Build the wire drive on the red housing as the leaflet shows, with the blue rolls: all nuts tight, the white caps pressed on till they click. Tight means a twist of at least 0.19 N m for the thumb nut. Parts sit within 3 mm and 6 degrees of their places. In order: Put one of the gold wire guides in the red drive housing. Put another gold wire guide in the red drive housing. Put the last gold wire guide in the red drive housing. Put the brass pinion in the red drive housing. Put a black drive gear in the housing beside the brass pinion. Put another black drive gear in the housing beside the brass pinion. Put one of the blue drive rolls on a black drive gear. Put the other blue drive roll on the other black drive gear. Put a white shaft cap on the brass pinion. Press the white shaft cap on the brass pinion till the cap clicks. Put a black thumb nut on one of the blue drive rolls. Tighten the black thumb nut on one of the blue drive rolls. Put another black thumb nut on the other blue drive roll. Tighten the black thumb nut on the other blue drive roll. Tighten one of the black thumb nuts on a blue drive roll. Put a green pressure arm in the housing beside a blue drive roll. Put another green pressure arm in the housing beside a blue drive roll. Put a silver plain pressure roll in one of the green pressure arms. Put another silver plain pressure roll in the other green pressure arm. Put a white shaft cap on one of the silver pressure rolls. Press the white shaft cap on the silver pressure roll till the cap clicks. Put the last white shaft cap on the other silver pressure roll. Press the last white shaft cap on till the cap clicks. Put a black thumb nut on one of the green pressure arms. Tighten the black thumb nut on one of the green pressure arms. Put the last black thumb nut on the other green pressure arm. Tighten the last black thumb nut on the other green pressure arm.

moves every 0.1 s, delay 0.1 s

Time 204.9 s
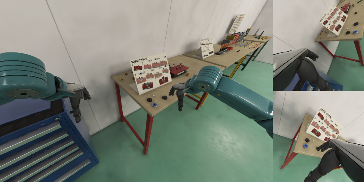C537 R554590347500600500488500599096t515488623i521606624m504606625e616565284 L449571316500600500512500401096t515512623i521394624m504394625e385542268

hold
Lm500502500
Li498500500m500519499
Li496500500m500544485
Li495500500m501556462
Lm502542456
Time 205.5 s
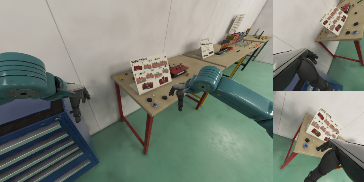C537 R554590347500600500488500599096t515488623i521606624m504606625e616565284 L449571316500600500512500401086t515512623i518395624m504427618e385542268

Li498500500m502519468
hold
Lm500501493
Lm500500495
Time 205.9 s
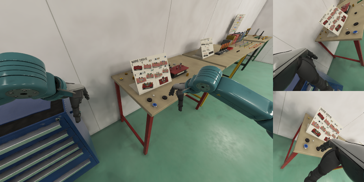C537 R554590347500600500488500599096t515488623i521606624m504606625e616565284 L449571316500600500512500401071t515512623i516395624m506457579e385542268

B501501497
B505504491
B510508482
B515511472
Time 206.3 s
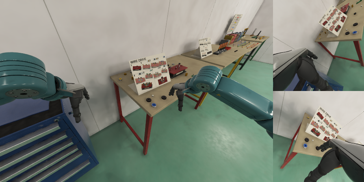C537 R554590347500600500488500599096t515488623i521606624m504606625e616565285 L449571316500600500512500401072t515512623i516395624m506456574e385542268

B520514463
B524518455
B528521447
B532523440
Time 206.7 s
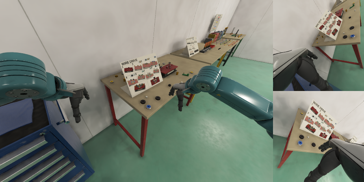C537 R554590347500600500488500599096t515488623i521606624m504606625e616565286 L449571316500600500512500401072t515512623i516395624m506456574e385542265

B535524435
B538526430
B540528425
B542529422
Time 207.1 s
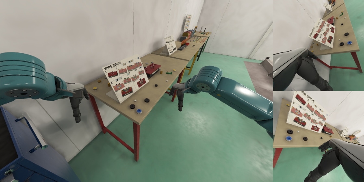C537 R554590347500600500488500599096t515488623i521606624m504606625e616565286 L449571316500600500512500401072t515512623i516395624m506456574e385542263

B543529421
B544529420
B543529420
B542529421
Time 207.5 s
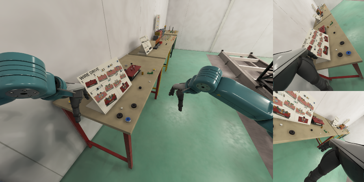C537 R554590347500600500488500599096t515488623i521606624m504606625e616565286 L449571316500600500512500401072t515512623i516395624m506456574e385542263

B541529424
B539527428
B537525432
B534523438
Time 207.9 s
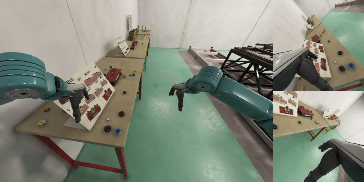C537 R554590347500600500488500599096t515488623i521606624m504606625e616565285 L449571316500600500512500401072t515512623i516395624m506456574e385542263

B530522444
B525519451
B521516459
B517512468
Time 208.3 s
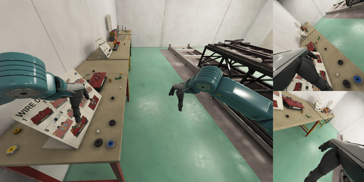C537 R554590347500600500488500599096t515488623i521606624m504606625e616565285 L449571316500600500512500401072t515512623i516395624m506456574e385542265

B512509477
B507506486
hold
hold
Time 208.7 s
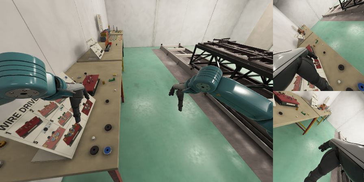C537 R554590347500600500488500599096t515488623i521606624m504606625e616565284 L449571316500600500512500401072t515512623i516395624m506456574e385542268

hold
hold
hold
L499490500500501500500t500497501i500503501
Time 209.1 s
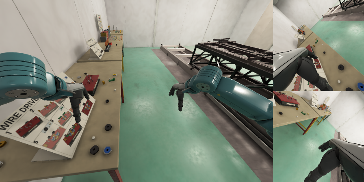C537 R554590347500600500488500599096t515488623i521606624m504606625e616565284 L449571316500600500512500401072t515512623i516395624m506456574e385542268

L496479500500503501500t500491501i500508501
L487468500500506501500t500489501i500511501
L476463500500508502500t500489500i500512500
L464464499500510502500t499489500i499513500
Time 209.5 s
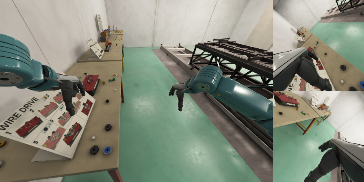C537 R554590347500600500488500599096t515488623i521606624m504606625e616565284 L445562316499600500506500400057t515503624i516405625m506456574e383539267

L455471498500511502500t499488500i499513500
L449479499500512502500t500486500i500513500
L446486499500514503500t500488500i500513500
L445493499500515504500t500489500i500512500
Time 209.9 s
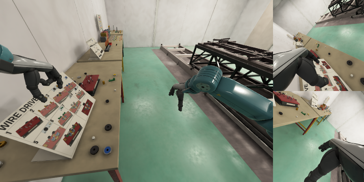C537 R554590347500600500488500599096t515488623i521606624m504606625e616565284 L427551316496600501489500401035t515488624i515421625m506456574e376536254

L444498499501515504500t500491500i500510500
L444504498501516504500t500491500i500505500
L444508498501516504500t501500500i500503500
L446514498501517504500t502488497i502515496m500500498
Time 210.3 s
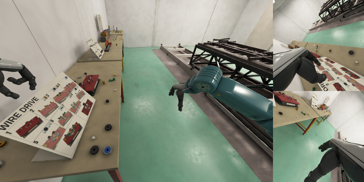C537 R554590347500600500488500599096t515488623i521606624m504606625e616565284 L403550315491600503467500405018t515477624i515431625m506457574e370539238

L448519499502517504500t500497500i500501500m500500501
L450525499502517503500t501491498i501507498m500500499
L452530498502517503500t501484496i502513496m500500497
L457536498502517504500t500501500i500499500m500500501
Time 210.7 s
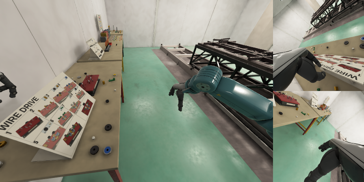C537 R554590347500600500488500599096t515488623i521606624m504606625e616565284 L382559314489599508446501416008t516470623i516439624m506457573e368541228

L462540498502516504500t499506502i498491503m500500502
L467545499502516503500t499511503m500500502
L472548499503516503500
L478552499503515503500i500498500
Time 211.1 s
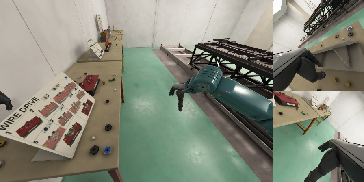C537 R554590347500600500488500599096t515488623i521606624m504606625e616565284 L366576314487598514428500431012t515473624i515434626m506457574e368543225

L482553499503514503500
L487554499502513502500e501509509
L490555499502511502500
L493552500502510502500
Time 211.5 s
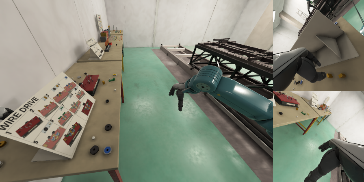C537 R554590347500600500488500599096t515488623i521606624m504606625e616565284 L359598313488597520415500447014t515474624i516433625m506457574e368546228

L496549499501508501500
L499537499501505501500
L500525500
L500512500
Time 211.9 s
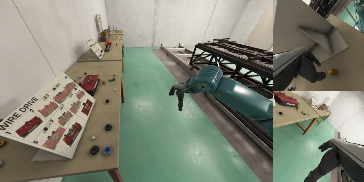C537 R554590347500600500488500599096t515488623i521606624m504606625e616565284 L358616313489597523411500455014t515474624i516433625m506457574e370552233

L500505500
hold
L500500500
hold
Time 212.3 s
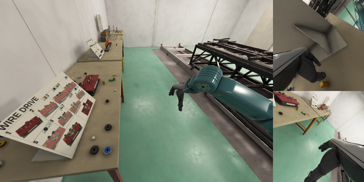C537 R554590347500600500488500599096t515488623i521606624m504606625e616565284 L358619313488597523411500455014t515474624i516433625m506457574e370553233

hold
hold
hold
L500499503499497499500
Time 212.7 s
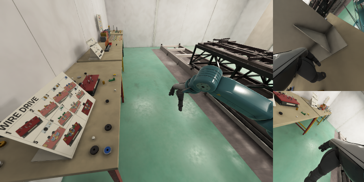C537 R554590347500600500488500599096t515488623i521606624m504606625e616565284 L358619313488597523411500455014t515474624i516433625m506457574e370553233

L500498505498494499500
L500498508497489498500
L500498509496486498500
L500498509496484497500
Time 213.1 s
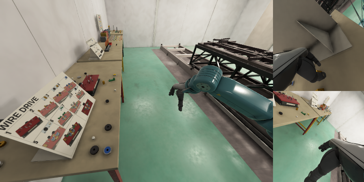C537 R554590347500600500488500599096t515488623i521606624m504606625e616565284 L358618315488598518416500445014t515474624i516433625m506457574e370553234

L500497509496482496500
L499498509496482496500
L500498509496482496500
L500498508496482496500
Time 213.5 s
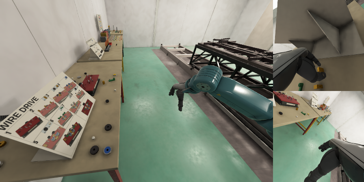C537 R554590347500600500488500599096t515488623i521606624m504606625e616565284 L357617319490599509433500426014t515474624i516433625m506457574e370553235

L499498507497482496500
L499498507497482495500
L499498507497482495500
L499498507498483495500
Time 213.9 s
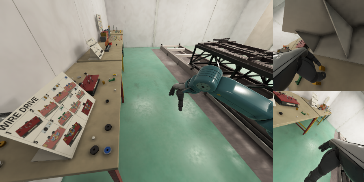C537 R554590347500600500488500599096t515488623i521606624m504606625e616565284 L357616322495600502454500411014t515474624i516433625m506457574e370553235

L499499506498483495500e500495500
L499499506499482494500
L499498507499482494500
L499499506499482494500
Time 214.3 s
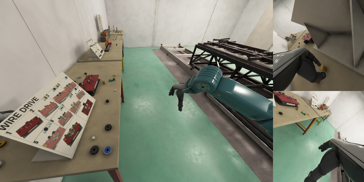C537 R554590347500600500488500599096t515488623i521606624m504606625e616565284 L357616324503600500478500402014t515474624i516433625m506457574e370552236

L499499507499482494500
L499499506500482495500
L499499506500482495500
L499499507501482494500
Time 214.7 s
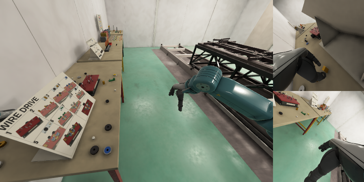C537 R554590347500600500488500599096t515488623i521606624m504606625e616565284 L357616327511599500504500400014t515474624i516433625m506457574e370552236

L499499508501482494500
L499500507501482494500
L499501507502483495500
L499503507502483495500
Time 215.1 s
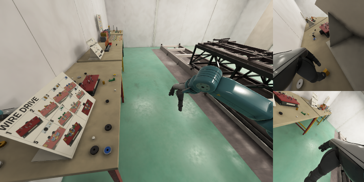C537 R554590347500600500488500599096t515488623i521606624m504606625e616565284 L357615330519598506530500405014t515474624i516433625m506457574e370551236

L499505507502485496500
L500509504501490497500
L500511501501495498500
L500508500
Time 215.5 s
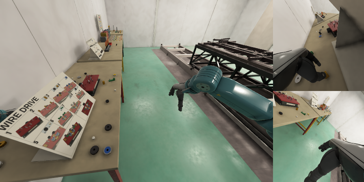C537 R554590347500600500488500599096t515488623i521606624m504606625e616565284 L357618333523597512546500411014t515474624i516433625m506457574e370552237

L500504500500499500500
hold
hold
hold
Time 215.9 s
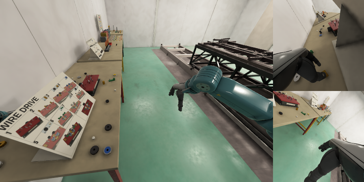C537 R554590347500600500488500599096t515488623i521606624m504606625e616565284 L357620333523597512547500412014t515474624i516433625m506457574e370553237

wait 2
L499505501500499500500
L498511501501498500500
L499518501
L499520501500499500500
L500518500500499501500
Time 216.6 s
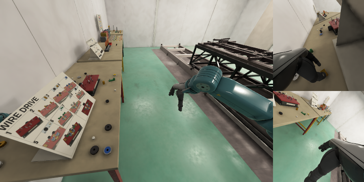C537 R554590347500600500488500599096t515488623i521606624m504606625e616565284 L356624333523596513549500413014t515474624i516433625m506457574e371554238

L500513500
L500507500
hold
hold
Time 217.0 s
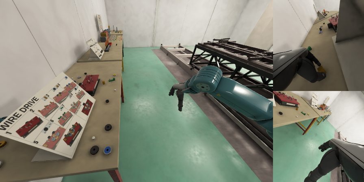C537 R554590347500600500488500599096t515488623i521606624m504606625e616565284 L356629333522597513550501413014t515474624i516433625m506457574e372557240

hold
Lt500494500i500505500
hold
Li500505500
Lt500496500i500505500
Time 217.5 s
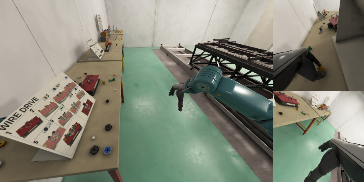C537 R554590347500600500488500599096t515488623i521606624m504606625e616565284 L356630333522597513550501413007t515469624i516437626m506457574e372557240

Lt499496500i500505500
Lt500496500i501506500
Lt500496500i501506500
Lt500498499i500503499
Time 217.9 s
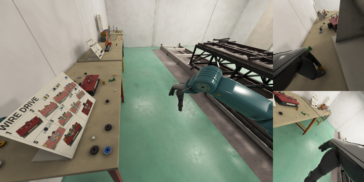C537 R554590347500600500488500599096t515488623i521606624m504606625e616565284 L356629333522597513550501413002t515466625i516442626m506457574e372557240

Lt501493498i501507497m500500499
Lt501488496i502512495m500500497
L501495500t501486495i502512495
L501486500i502512496m500500497
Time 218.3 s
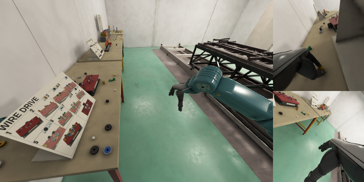C537 R554590347500600500488500599096t515488623i521606624m504606625e616565284 L356629333522597513550501413000t515465624i516443625m506457572e372557239

L500472500500501500500m500500497e496486495
L501460500499503501500m500500497
L502451499498505502500t502488496i502514495m500500497
L503447499498506503500
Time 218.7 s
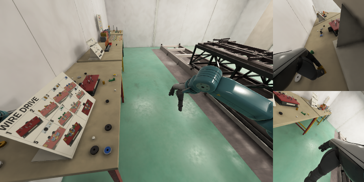C537 R554590347500600500488500599096t515488623i521606624m504606625e616565284 L357617333521597512547501412000t515464624i516443626m506456569e370552237

L504445498498506504500m500500497
L506445497498507504500
L508446496498508504500
L510447495498508505500i502513495m500500497
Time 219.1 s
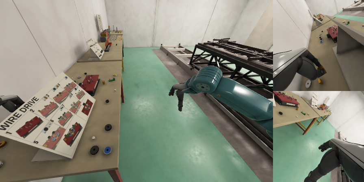C537 R554590347500600500488500599096t515488623i521606624m504606625e616565284 L358594332516598508539501408000t515464624i516443626m507456566e369546234

L514448493498508505500
L517449490498508505500
L522452487498508505500m500499499
L527456484498508505500
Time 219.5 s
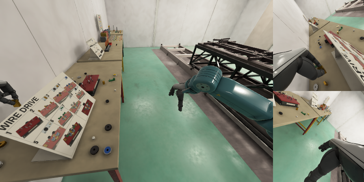C537 R554590347500600500488500599096t515488623i521606624m504606625e616565284 L364573328509599504528501404000t515465624i516443625m507456563e369542233

L534463480498508504500
L539472476499507504500
L542482474499506503500
L542490475499506503500
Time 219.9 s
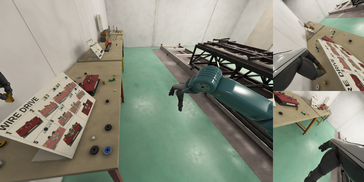C537 R554590347500600500488500599096t515488623i521606624m504606625e616565284 L378559319502600502518501402000t515465624i516443625m507455563e368539230

L536496479499504502500
L527500484499503501500
L516502490
hold
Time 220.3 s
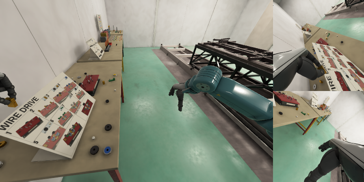C537 R554590347500600500488500599096t515488623i521606624m504606625e616565284 L392557311499600501512501401000t515465624i516443625m507455563e368539226

hold
hold
R500497500e501495500 L501497500
R500490499e503483499 L501490499e500493500
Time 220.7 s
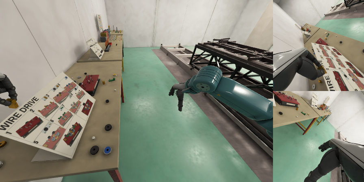C537 R554590347500600500488500599096t515488623i521606624m504606625e616565284 L392557311500600500512500401000t515465624i516443625m507455563e368539226

R500481499e503473498 L500481499e501489502
R500476499e502469497 L500476499e501487504
R500477500e501470497 L500477500e501487505
R500483501e501474497 L500483501e502489504
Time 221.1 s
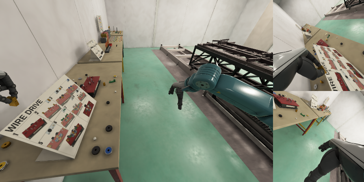C537 R554589349500600500488500599096t515488623i521606624m504606625e616563286 L392556312500600500512500401000t515465624i516443625m507455563e368542229

R500492501e501484498 L500491502e502498504
Re501493499 L500498501e501503504
Le500504501
hold
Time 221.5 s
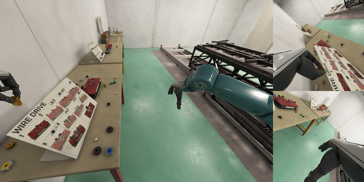C537 R554591350500600500488500599096t515488623i521606624m504606625e617560286 L392557314500600500512500401000t515465624i516443625m507455563e369544232

hold
hold
hold
B501497503
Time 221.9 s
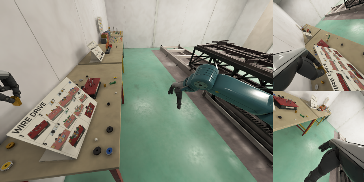C537 R554590350500600500488500599096t515488623i521606624m504606625e617560286 L392557314500600500512500401000t515465624i516443625m507455563e369545232

B504493508
B507489512
B510485516
B512480521
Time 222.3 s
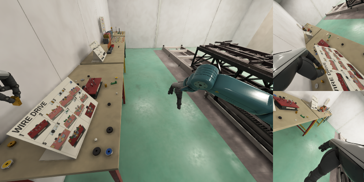C537 R554590350500600500488500599096t515488623i521606624m504606625e616560285 L392557314500600500512500401000t515465624i516443625m507455563e368545232

B514476526
B517473530
B520470533
B522466537
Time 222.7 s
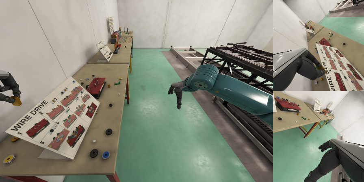C537 R554590350500600500488500599096t515488623i521606624m504606625e616560284 L392557314500600501512501401000t515465624i516443625m507455563e367545233

B524463541
B527460545
B529457548
B531454551
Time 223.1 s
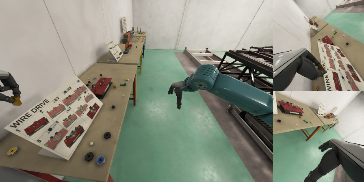C537 R554590350500600500488500599096t515488623i521606624m504606625e616560283 L392557314500600501512501401000t515465624i516443625m507455563e367545233

B533451554
B534449557
B536447560
B537445562
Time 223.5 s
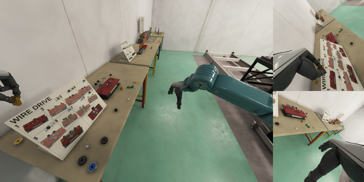C537 R554590350500600500488500599096t515488623i521606624m504606625e615560282 L392557314500600501512501401000t515465624i516443625m507455563e366544233

B539444564
B540442565
B541441566
B541440567
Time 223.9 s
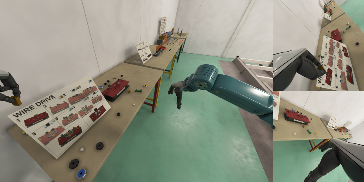C537 R554590350500600500488500599096t515488623i521606624m504606625e615560281 L392557314500600501512501401000t515465624i516443625m507455563e366544233

B541440568
B542440569
B542439569
B542439568
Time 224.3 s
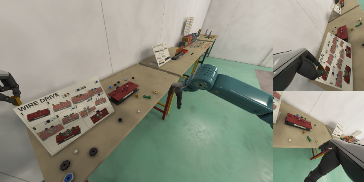C537 R554590350500600500488500599096t515488623i521606624m504606625e615560281 L392557314500600501512501401000t515465624i516443625m507455563e366545233

B542440568
B541441567
B540441566
B539442564
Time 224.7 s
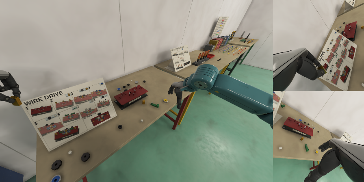C537 R554590350500600500488500599096t515488623i521606624m504606625e615560281 L392557314500600501512501401000t515465624i516443625m507455563e366544233

B538444563
B537446561
B536448559
B534450556
